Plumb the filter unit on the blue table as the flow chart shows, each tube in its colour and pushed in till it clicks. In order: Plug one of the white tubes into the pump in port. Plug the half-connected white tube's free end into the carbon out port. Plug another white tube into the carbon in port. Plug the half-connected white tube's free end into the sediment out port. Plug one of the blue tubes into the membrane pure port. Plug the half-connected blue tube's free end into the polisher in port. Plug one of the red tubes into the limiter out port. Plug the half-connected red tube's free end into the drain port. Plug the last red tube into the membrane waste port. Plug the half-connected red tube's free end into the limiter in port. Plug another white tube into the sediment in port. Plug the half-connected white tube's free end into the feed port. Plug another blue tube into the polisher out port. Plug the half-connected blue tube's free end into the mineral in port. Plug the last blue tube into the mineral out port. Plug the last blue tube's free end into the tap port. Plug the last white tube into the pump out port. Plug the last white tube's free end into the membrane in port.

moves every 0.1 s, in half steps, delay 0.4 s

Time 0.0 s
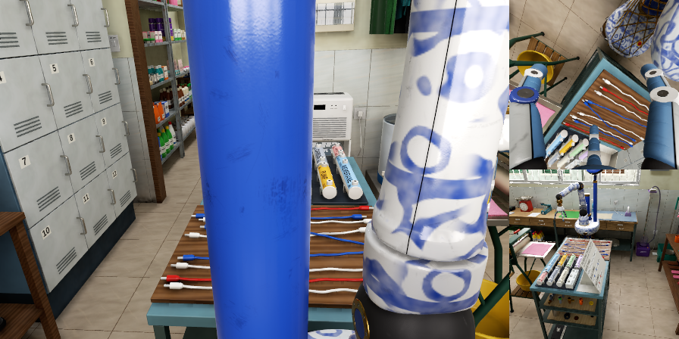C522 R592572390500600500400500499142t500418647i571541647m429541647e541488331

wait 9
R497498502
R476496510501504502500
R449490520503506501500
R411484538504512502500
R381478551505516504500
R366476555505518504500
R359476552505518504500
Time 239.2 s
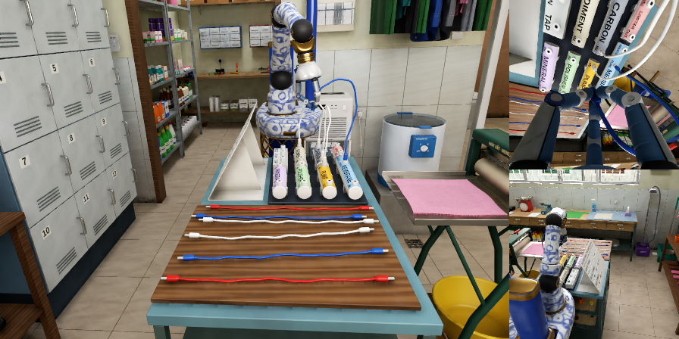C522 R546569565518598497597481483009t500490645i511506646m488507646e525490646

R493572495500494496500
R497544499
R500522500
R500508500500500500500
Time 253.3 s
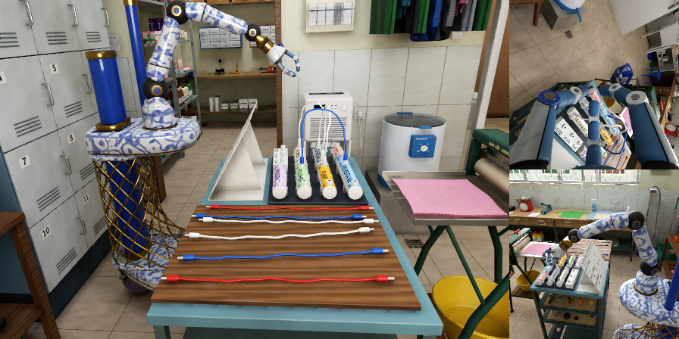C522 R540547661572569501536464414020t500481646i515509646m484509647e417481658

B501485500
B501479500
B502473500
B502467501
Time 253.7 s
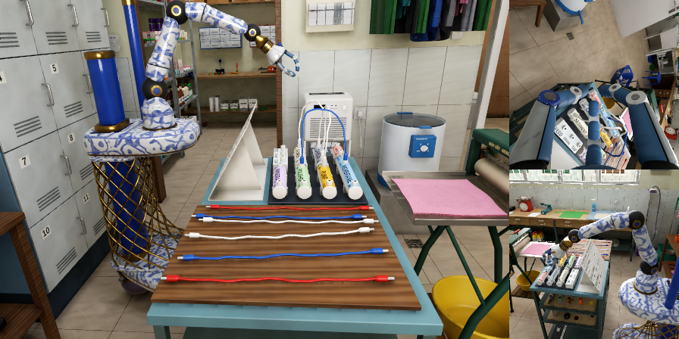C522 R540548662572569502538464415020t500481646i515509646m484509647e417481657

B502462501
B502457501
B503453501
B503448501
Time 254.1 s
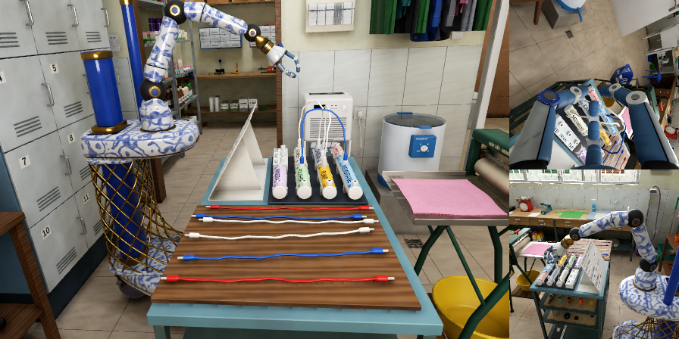C522 R540548654572569502538464415020t500481646i515509646m484509647e417481648

B503444501
B503442501
B504438501
B504436501
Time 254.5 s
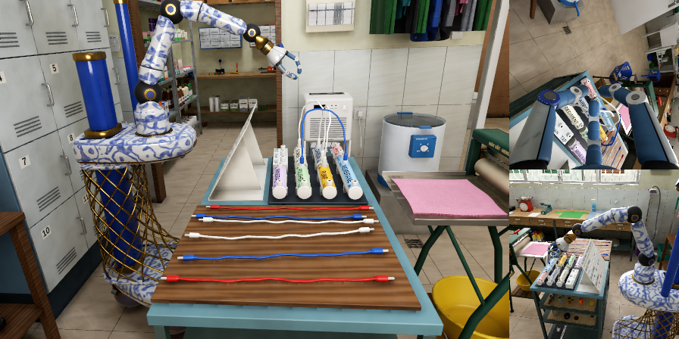C522 R540548637572569503538464415020t500481646i515509646m484509647e417481631

B504433501
B504432501
B504433501
B504431501
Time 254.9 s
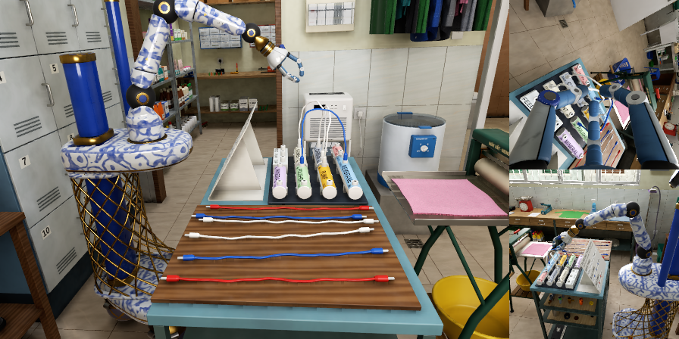C522 R539547613572569503538464415020t500481646i515509646m484509647e416481607

B504431501
B504432501
B504433502
B504436501
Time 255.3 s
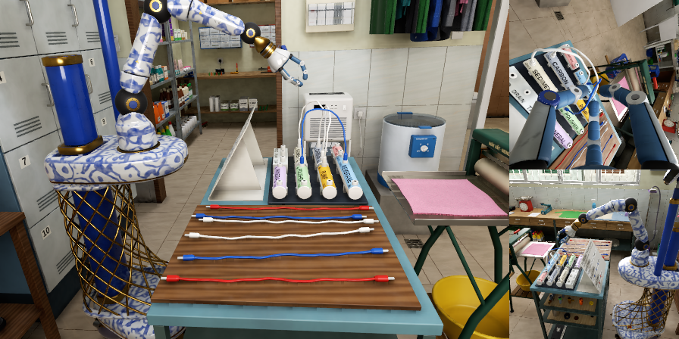C522 R539548586572569503538464415020t500481646i515509646m484509647e416481579

B503438501
B503440501
B503443501
B503446501
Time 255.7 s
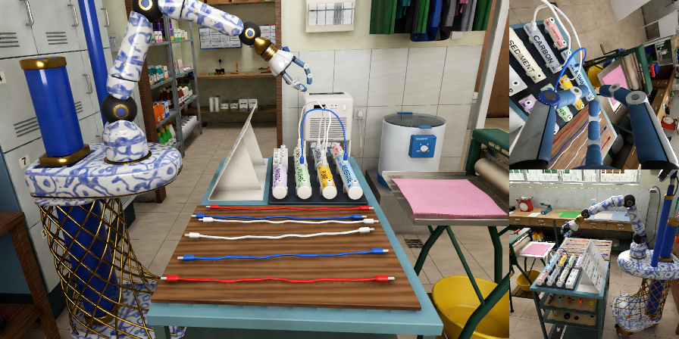C522 R539548557572569503539464415020t500481646i515509646m484509647e416481550

B503449501
B503455501
B503459501
B502465501
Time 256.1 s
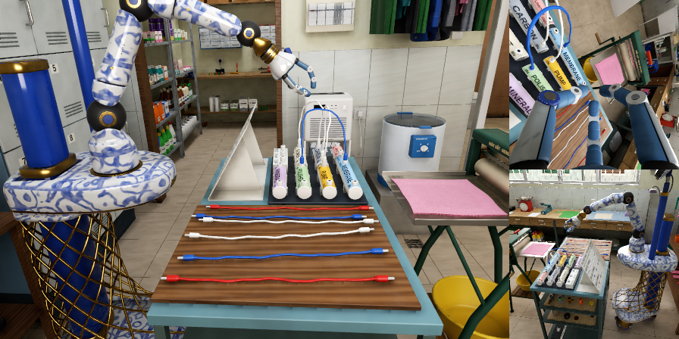C522 R538547532572569504539464415020t500481646i515509646m484509647e415481525

B502470501
B501475500
B501482500
B501487500
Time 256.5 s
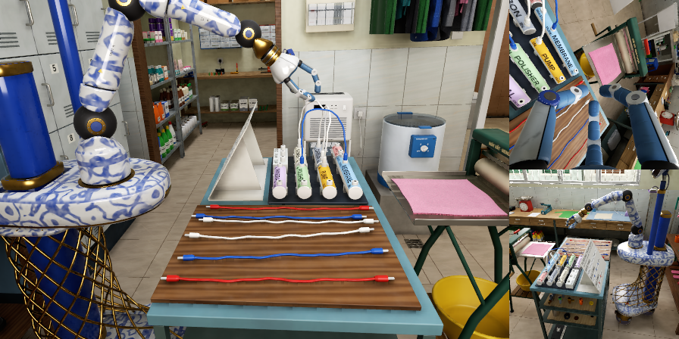C522 R538548513572569504539464415020t500481646i515509646m484509647e415481506

B501493500
hold
hold
hold
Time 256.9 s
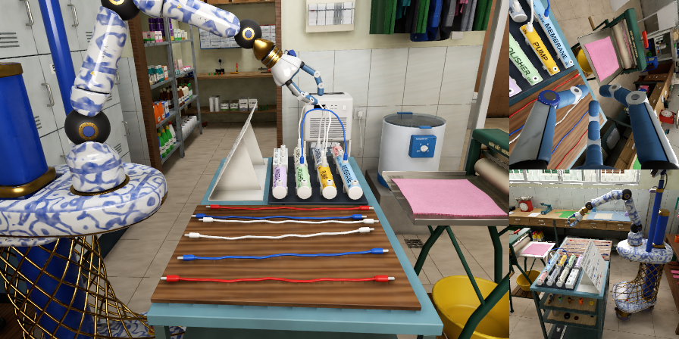C522 R538548503572569504539464415020t500481646i515509646m484509647e415481495

hold
R508520498
R517544497
R528576493
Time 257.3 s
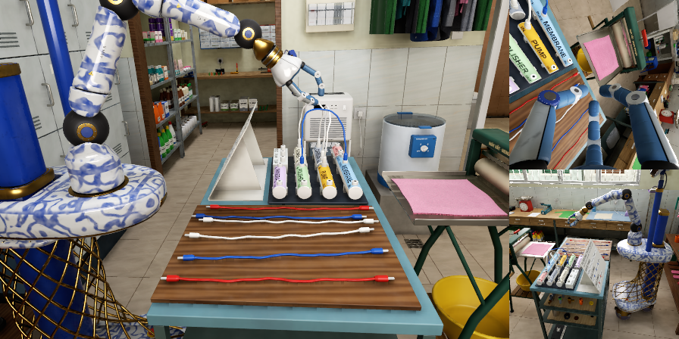C522 R538548501572569504539464415020t500481646i515509646m484509647e416481493

R536602490500502500500
R542618489
R544622488
R546622487
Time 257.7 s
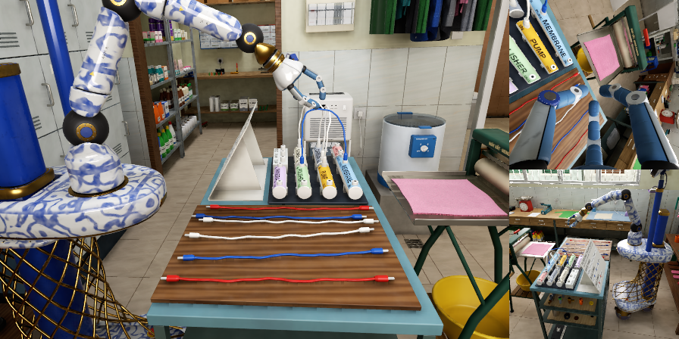C522 R539550501572569504539464415020t500481646i515509646m484509647e418482494

R543624486502502499500
R542620489501502497500
R541618490501500495500
R534612491501500490500
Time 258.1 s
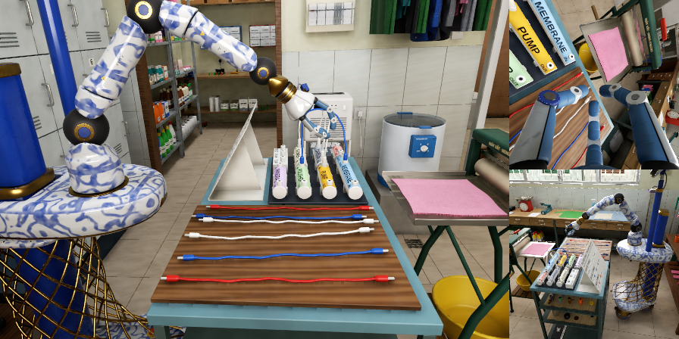C522 R547572499572570503539464415020t500481646i515509646m484509647e433491494

R529602495501500486500
R521590500500500479500
R516582500500500477500e540572493
R512562500502500480500
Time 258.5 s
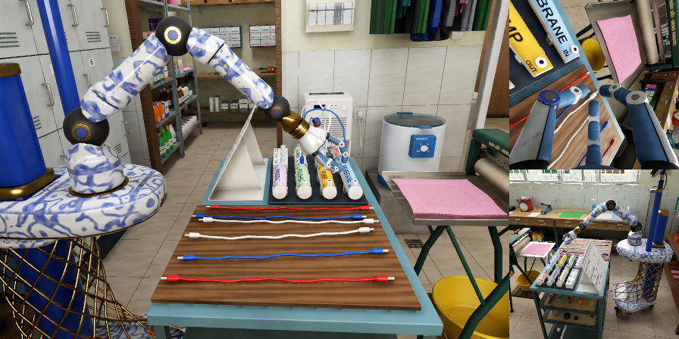C522 R557600497572569503538464415020t500481646i515509646m484509647e449505492

R507544500501500486500
R504522500
hold
hold
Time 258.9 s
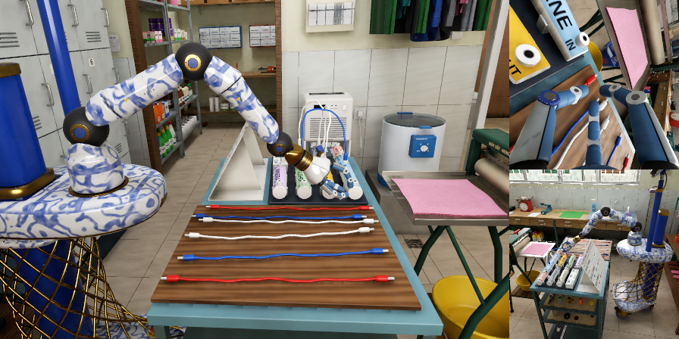C522 R563619496580560502533459415020t500481646i515509646m484509647e459521489

hold
R512504500502494499500
R525512499502488499500
R535518496500484500500
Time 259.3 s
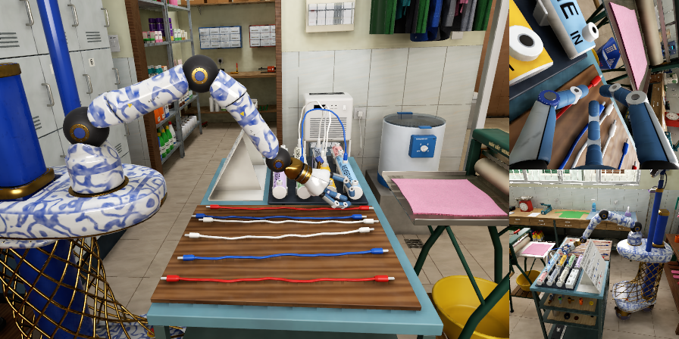C522 R564625496584555502530458414020t500481646i515509646m484509647e462527489

R533518497500484500500
R521516497
R512516497502494499500
R507512500
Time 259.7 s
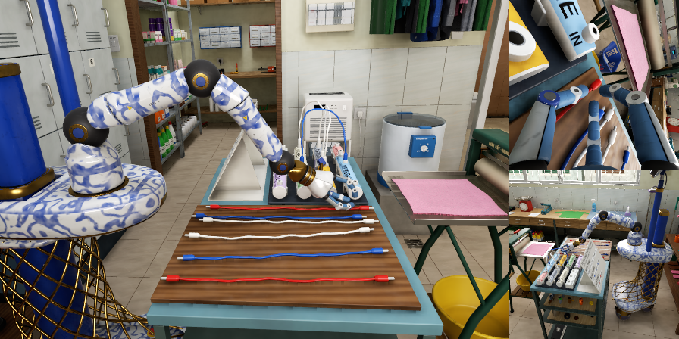C522 R567627496584554507534458416020t500481646i515509646m484509647e463529486

R503510498t500502500i498499500m503499500
R502506499t500505500i496498500m504498500
R499506498m504498500
Rt500504500i496498500m504497500
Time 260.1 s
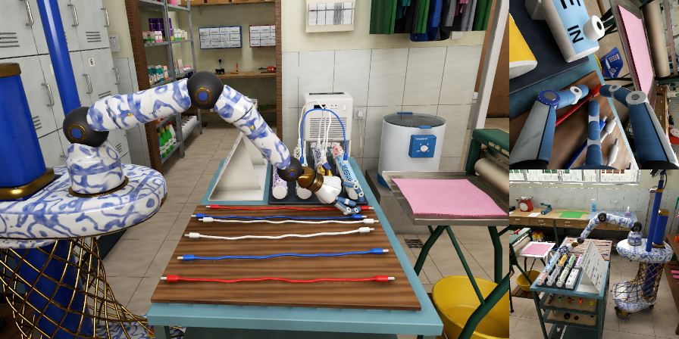C522 R572630496583554513540458418020t500481646i515509646m484509647e465536479

R497504499t500504500i496498500m504497500
R498504501t500504501i496497500m504497500
R498504501t500504501i496497500m504497500
Rt500504500i496497500m505496499
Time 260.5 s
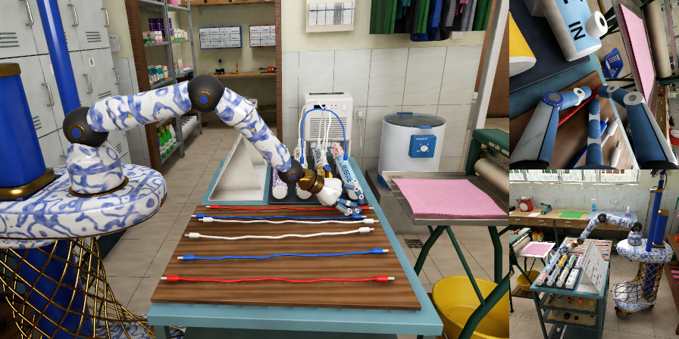C522 R572632495583554513540459418012t500487646i512507646m488508647e465538478

Rt500505500i495498500m506495499
Rt500502499i499500499m506494498
Rt500508496i491495495m510492494
Rt500509495i490494494m511492493
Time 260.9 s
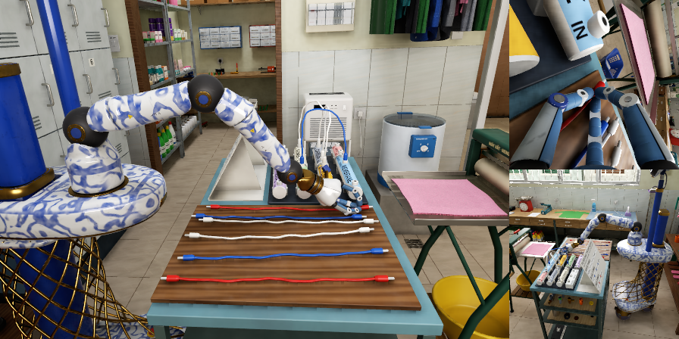C522 R572632496583554513540459418004t500491647i508504647m491507648e465538478

Rt500509496
R500498500
R497486499
R492464498495500503500
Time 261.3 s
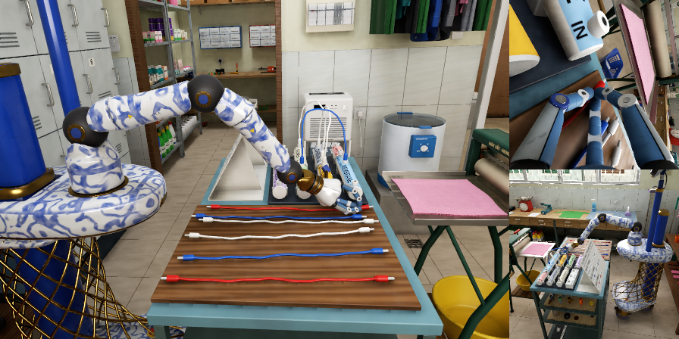C522 R572632496583554513540459418002t500491647i507504647m493506648e465538478

R478436499483498507500
R459418501466494513500
R438412501448492521500
R421404500435490527500
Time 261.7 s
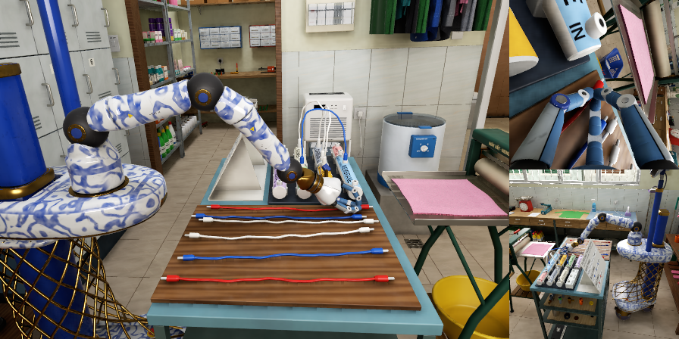C522 R571630495583554513540458418000t500492648i505503646m492507648e465537478

R413400498430488527500
R408394493433486528500
R407390492439484526500
R402390490444482528500
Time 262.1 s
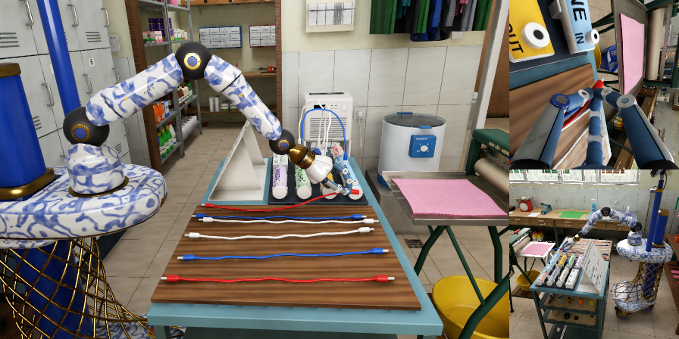C522 R561614495576565500549443435000t500492647i505503646m492507648e457519491

R398392492449482528500e396436533
R397394495454482529500e398436508
R400396498461482528500e402440490
R398398504466484529500
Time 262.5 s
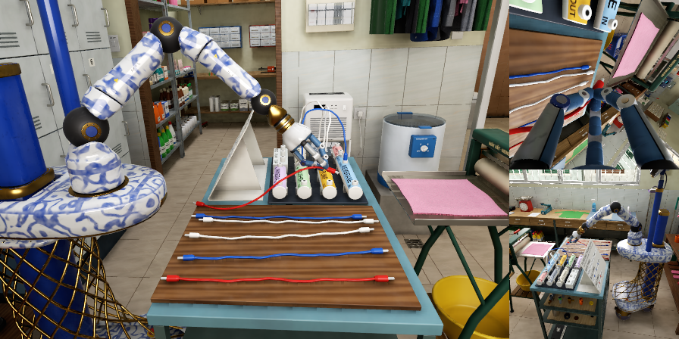C522 R541593493565573478567432471000t500492647i505503646m493507648e437502515

R398400508470486529500
R398398511474486531500
R397402514479488531500
R395402515480488530500
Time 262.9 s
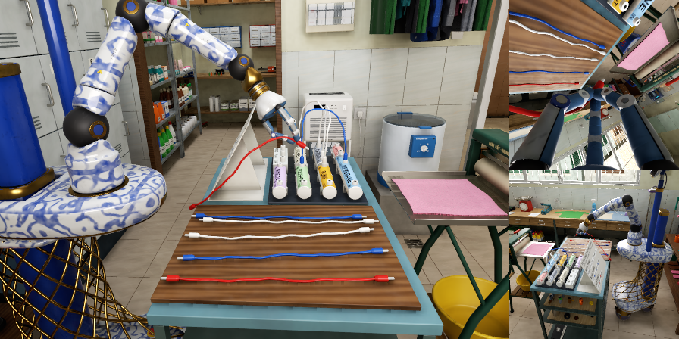C522 R520571493555576465581442501000t500492647i505503646m493507648e415488517

R393402516479486531500
R399414506475480533500
R411436490469470534500
R433466477469464530500
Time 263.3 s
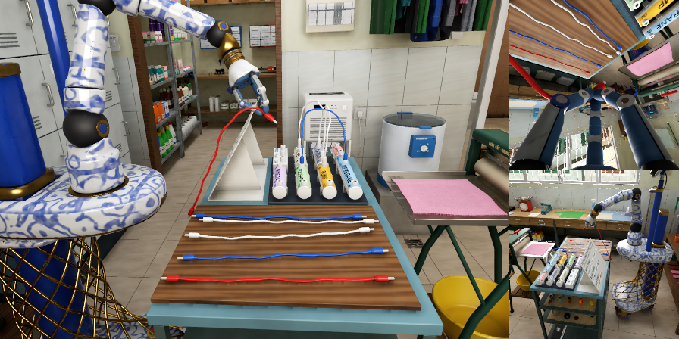C522 R498551495543580458590461519000t500492647i505503646m493507648e397477504

R466500469475466521500
R489516474484476512500
R499512487491488505500
hold
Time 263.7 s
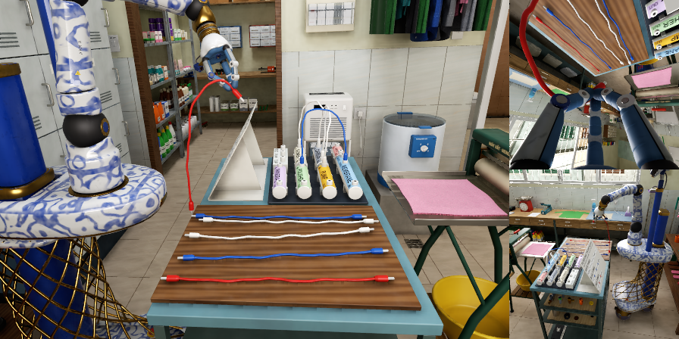C522 R478535495535580451590486541000t500492647i505503646m493507648e391473482

hold
hold
B500501500
B500504500
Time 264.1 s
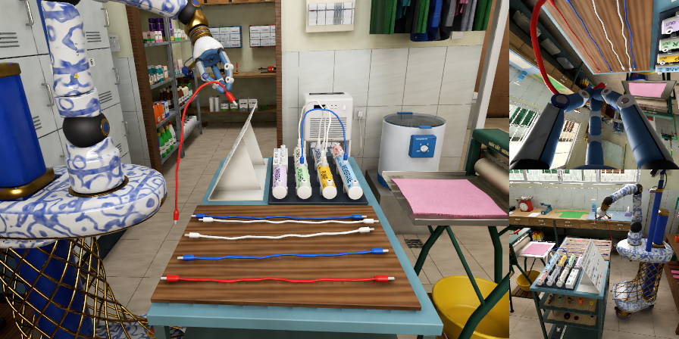C522 R476537491537578449583497555000t500492647i505503646m493507648e390474473

B500508500
B499511500
B499515500
B499519499
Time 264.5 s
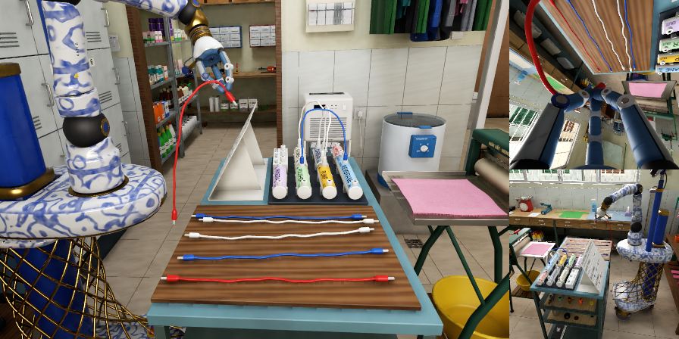C522 R476537491537578449583497555000t500492647i505503646m493507648e390474473

B499522499
B498525499
B498529500
B498532499
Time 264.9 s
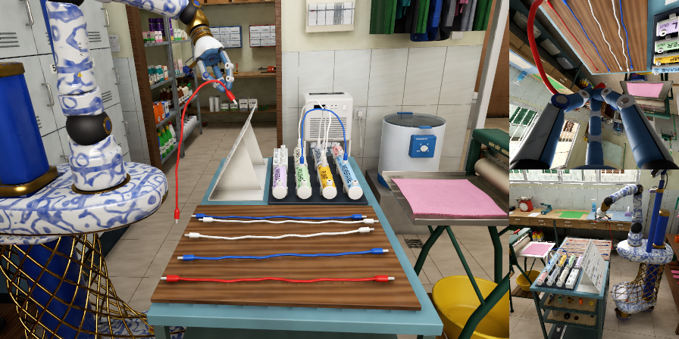C522 R476537497537578449583497555000t500492647i505503646m493507648e390474478

B499535499
B498538499
B498540499
B498542499
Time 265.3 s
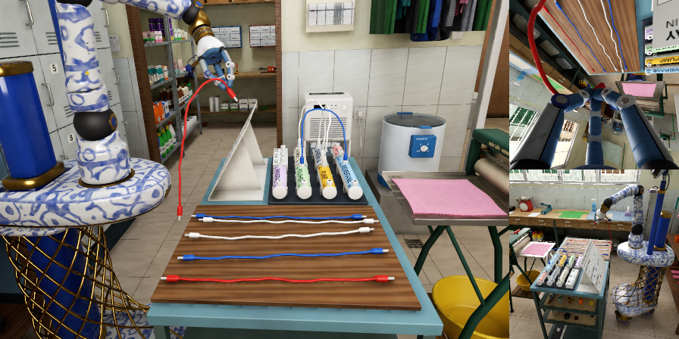C522 R475537506536578449584497555000t500492647i505503646m493507648e390474488

B498544499
B497547499
B497549499
B497550499
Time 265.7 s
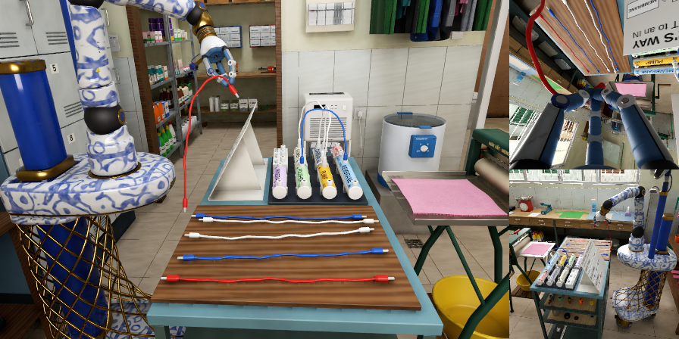C522 R476537521536578449584497555000t500492647i505503646m493507648e390474504

B497551499
B497552499
B498554499
B498555499
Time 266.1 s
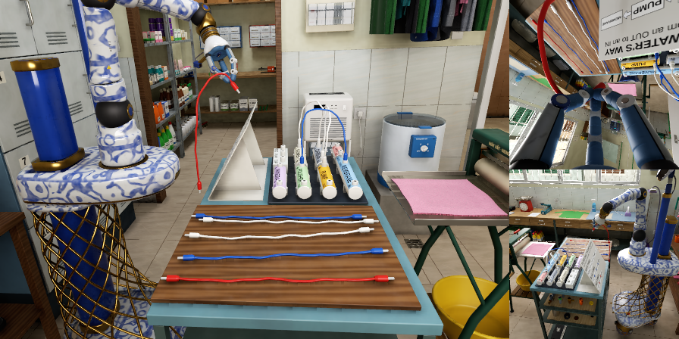C522 R476537543536578449584497554000t500492647i505503646m493507648e390474523

B497555498
B497554498
B497554499
B497553499
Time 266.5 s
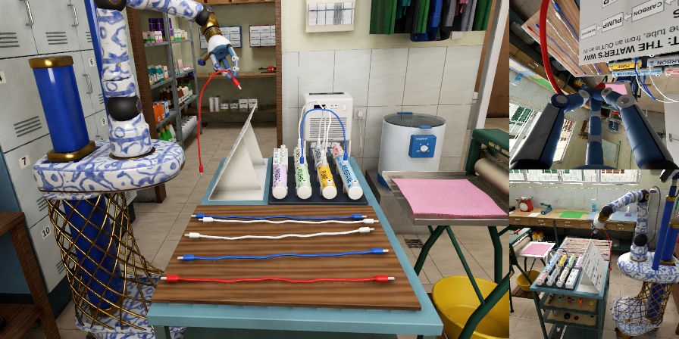C522 R476537564536578449584497554000t500492647i505503646m493507648e390474545

B497553499
B497552499
B497551499
B498550499
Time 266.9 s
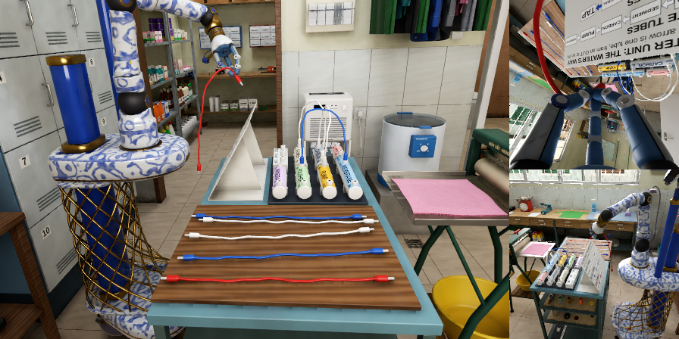C522 R477537587536578448584497554000t500492647i505503646m493507648e391474568

B498549499
B497547499
B497544499
B498542499
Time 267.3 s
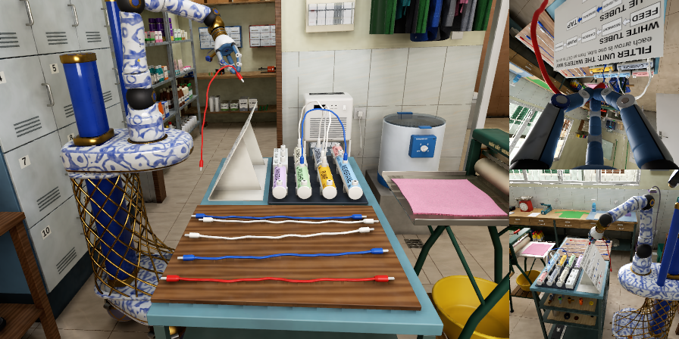C522 R477537608536578448584497553000t500492647i505503646m493507648e391474589

B498540499
B498538499
B498534499
B499531499
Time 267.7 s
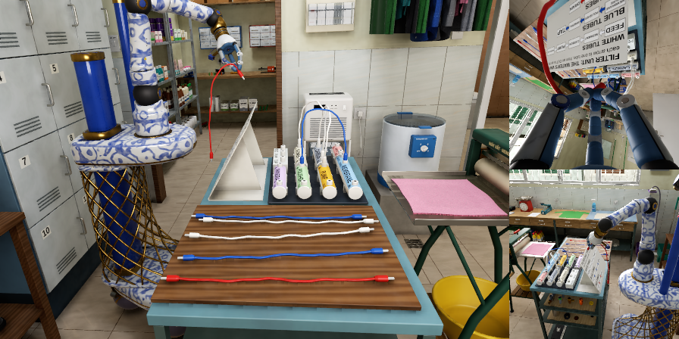C522 R477537627535578448585497553000t500492647i505503646m493507648e392474609

B499528499
B499525499
B498521499
B499518500
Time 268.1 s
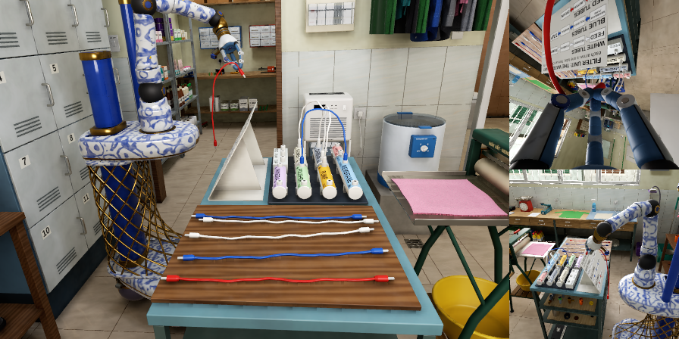C522 R478537642535578448585497553000t500492647i505503646m493507648e392474625

B499514500
B500511500
B499507500
B500504500
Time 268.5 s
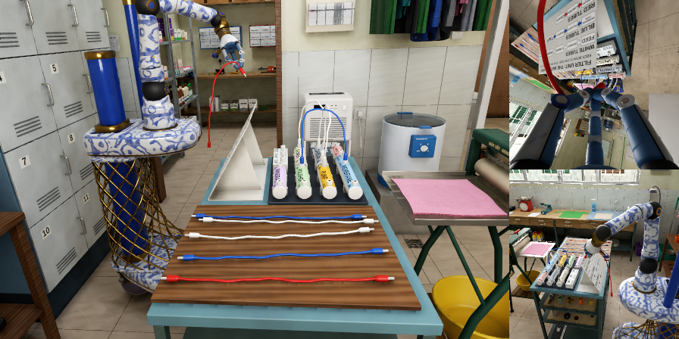C522 R478537652535578448585497553000t500492647i505503646m493507648e392474636

B500502499
B500501497
B500502495
B500504493
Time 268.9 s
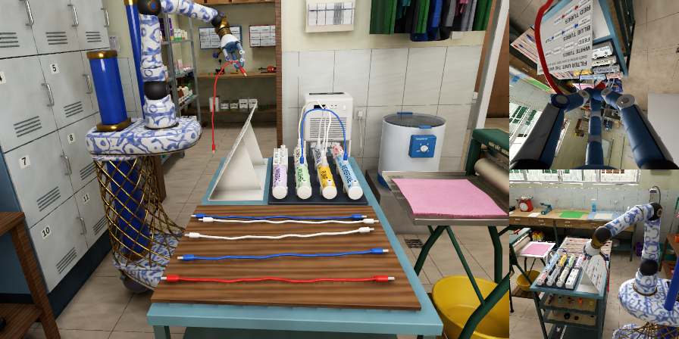C522 R478537656535578448585497553000t500492647i505503646m493507648e392474640

B500505491
B500506489
B500508487
B500509486
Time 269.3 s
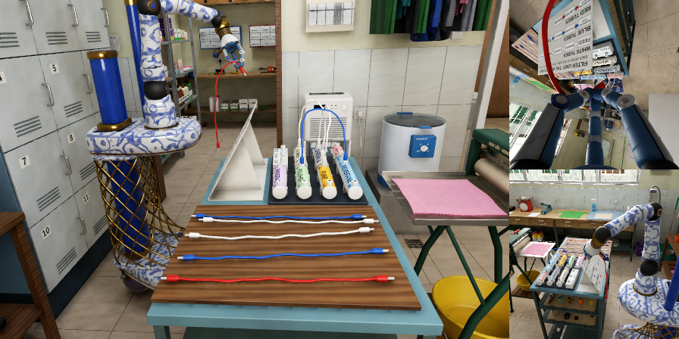C522 R478537656535578448585497552000t500492647i505503646m493507648e392474641

B500509485
B500509484
B500510482
B500511482
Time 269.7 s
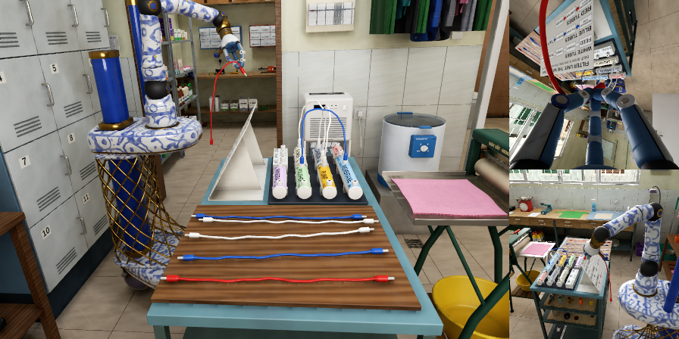C522 R479537655533578447587497549000t500492647i505503646m493507648e392474643

B500511482
B501510482
B501510483
B500510484
